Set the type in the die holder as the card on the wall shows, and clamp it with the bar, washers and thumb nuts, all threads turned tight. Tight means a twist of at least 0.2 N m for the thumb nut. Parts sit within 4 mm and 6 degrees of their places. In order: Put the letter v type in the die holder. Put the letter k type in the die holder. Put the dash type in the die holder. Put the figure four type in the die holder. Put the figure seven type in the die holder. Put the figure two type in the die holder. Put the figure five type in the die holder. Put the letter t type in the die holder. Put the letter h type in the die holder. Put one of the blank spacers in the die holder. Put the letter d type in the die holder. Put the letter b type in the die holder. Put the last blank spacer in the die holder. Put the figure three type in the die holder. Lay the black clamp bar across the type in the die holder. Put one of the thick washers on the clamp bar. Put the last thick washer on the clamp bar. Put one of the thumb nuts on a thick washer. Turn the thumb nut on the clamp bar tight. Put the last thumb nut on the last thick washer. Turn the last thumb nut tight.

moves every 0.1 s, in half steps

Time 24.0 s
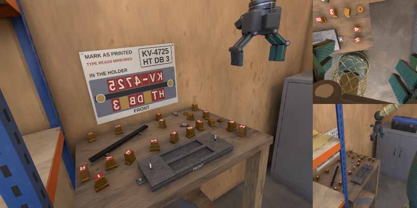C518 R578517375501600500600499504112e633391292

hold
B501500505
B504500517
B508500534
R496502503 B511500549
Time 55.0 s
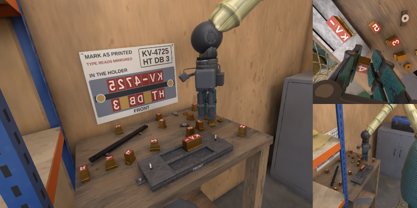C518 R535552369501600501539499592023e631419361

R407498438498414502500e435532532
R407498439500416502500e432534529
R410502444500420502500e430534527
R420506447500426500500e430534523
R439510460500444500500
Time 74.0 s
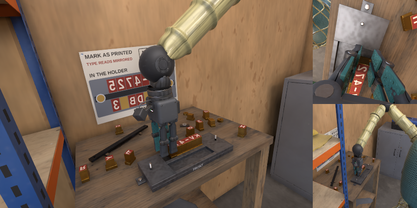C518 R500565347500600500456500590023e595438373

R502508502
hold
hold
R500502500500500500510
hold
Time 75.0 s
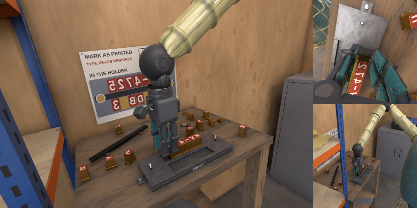C518 R500563347500600500456500590033e596437372

R509460509500486500500e532494504
R518472520500468500500e543508514
R532484534500446500500e557524524
R542488546500428500500e573536532
R550492553500416500500e578542532
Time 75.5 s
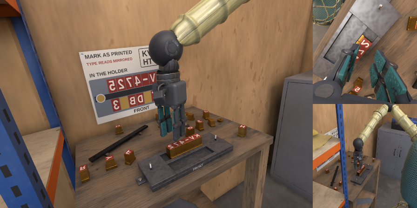C518 R508556356500600500420500560033e610441377

R551498557500410500500e581546531
R551502557502408500500e579548526
R551504557502408500500e576546522
R549510555500412500500e568544517
R546514552500416500500e563542514
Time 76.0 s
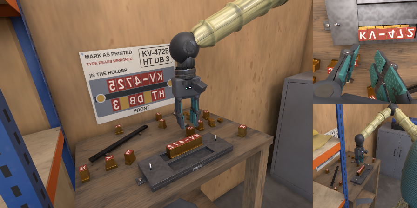C518 R522558371499600500402499480033e631453383

R537520541502432498500e547534510
R527520528502454500500e529530508
R513516512500476500500e514516504
Re502504500
R498500500
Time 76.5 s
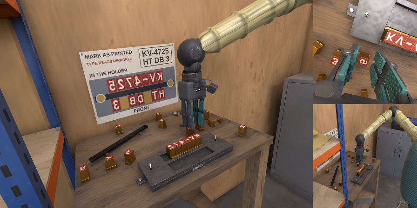C518 R527561376500600500412500452033e639460385

hold
hold
R498510500
R498524500
R498528498
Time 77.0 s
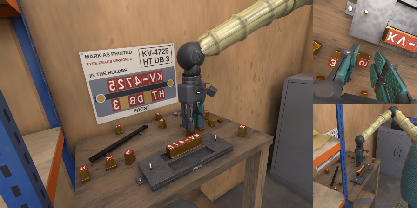C518 R527565377500600500412500452033e638460386

R498526498
R498518498
R500510500
R500504500
hold
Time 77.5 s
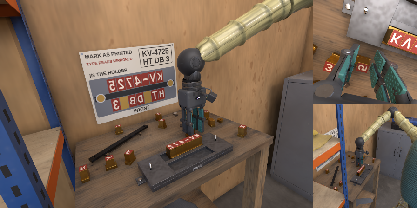C518 R527568376500600500412500452033e637462386

hold
R498500500500500500466
hold
R500500500
hold
R500498500
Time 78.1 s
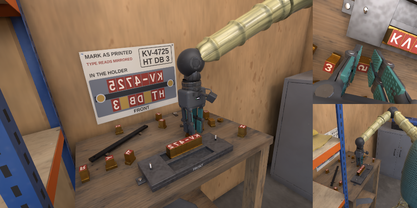C518 R526568376500600500412500452023e637462386

R500486500e504496499
R500470500e509488495
R500454498e511482491
R498444498e511478489
R491450491500512500500e499476490
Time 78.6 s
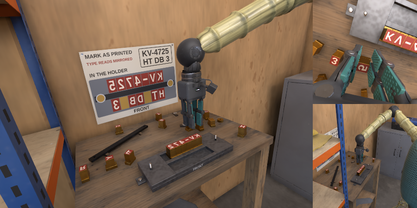C518 R526560376500600500412500452023e639459385

R480464481500528498500e481472491
R466476463500548498500e457468490
R450480451500568500500e439458486
R443484442500582500500e426452482
R440486438500590500500e418450477
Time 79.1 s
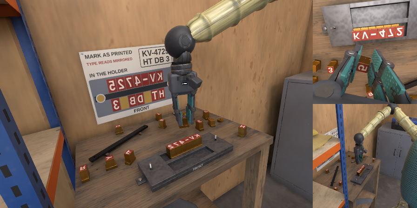C518 R516553366500600500400500501023e626449382

R438490435500592500500e413450473
R436494435500592500500e410448466
R439496440500588500500e412452462
R443502440500586500500e416456461
R454506452500570502500
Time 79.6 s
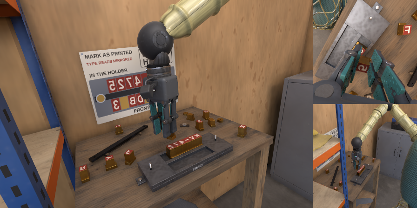C518 R499552349501600500435500576023e602435372

R466512465500550502500
R482510482500530500500
R495506493
hold
hold
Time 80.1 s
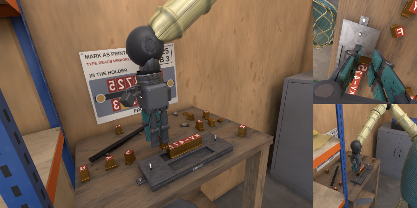C518 R495554345500600500456500590023e594432368

R500498500
hold
R500502500
R502518500
R502532500e491518509
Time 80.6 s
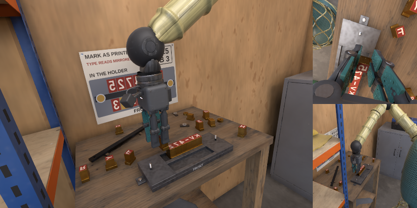C518 R495556345500600500455500589023e593432368

R502534500
R502526500
R502518500
R502514500
R500512500
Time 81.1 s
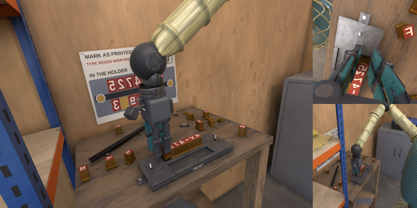C518 R495563345500600500455500589023e590435370

R500510500
R500510500
R500508500
hold
R500500502
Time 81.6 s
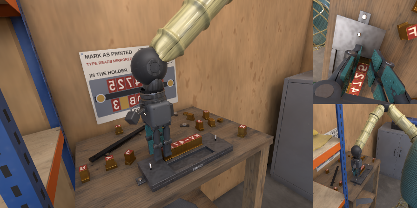C518 R495565345500600500455500589023e589436370

hold
hold
R500500500500500500510
hold
hold
hold
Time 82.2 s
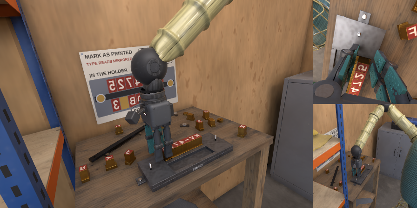C518 R495565345500600500455500589033e589437370

R500496500
R500478500
R500460502500504500500e521486497
R498464512500516502500
R496478528498530502500
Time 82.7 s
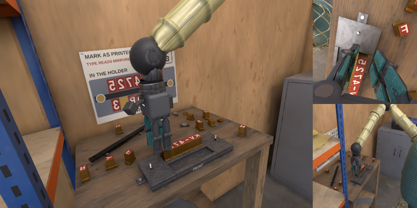C518 R495559346499600500460500592033e593434370

R496486548496552503500
R494488562495572505500e521486497
R495490572497584508500e517482492
R496492578499588508500e510476485
R494492580499590508500e501470478
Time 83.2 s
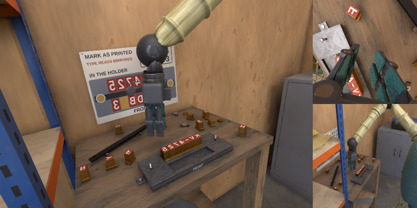C518 R494556364493600499526502597033e597430367

R494494578501590508500e490468470
R493494582503592508500e479464463
R494496580505592509500e463464457
R494498580507590507500e450464453
R494500580507590505500
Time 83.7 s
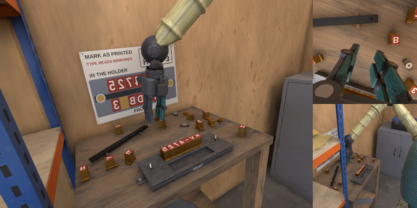C518 R493555386489599510590506543033e590421358

R496502580507590505500
R496504580510592503500e414486446
R496506580510592501500
R498508578510590499500
R496510574508584497500
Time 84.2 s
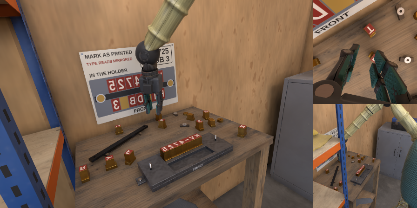C518 R492556408501597523591509460033e567419346

R495512566508574497500e422536480
R498514548506556499500
R500514530504538499500
R500508514504518499500
hold
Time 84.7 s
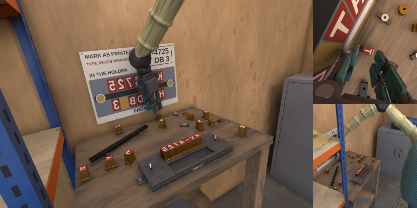C518 R492559420513596524564511424033e554427343

hold
hold
hold
R500504498
R500520498
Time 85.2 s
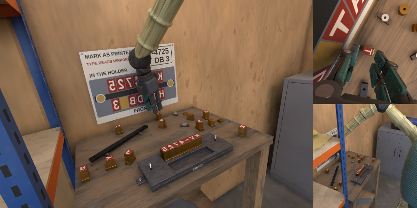C518 R492559420513596525564511424033e553427343

R501536496500502500500
R499542496
R498534498
R500524498
R500514500e499510510
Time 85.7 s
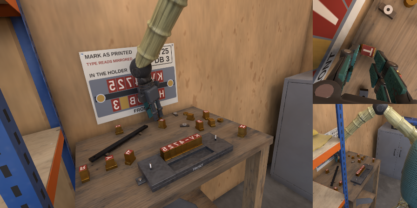C518 R492568419513596525564511424033e549431344

R500506500
hold
hold
hold
R500500500500502500466
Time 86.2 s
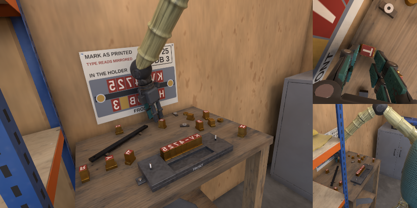C518 R492569419513596525564511424033e550432345

hold
hold
hold
R500498500
R500484500
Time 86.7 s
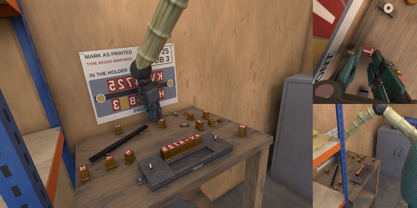C518 R492569419513596525563511423024e550432345

R500466500
R500450498
R501444496500496500500
R506456489500486500500
R513474476500470498500
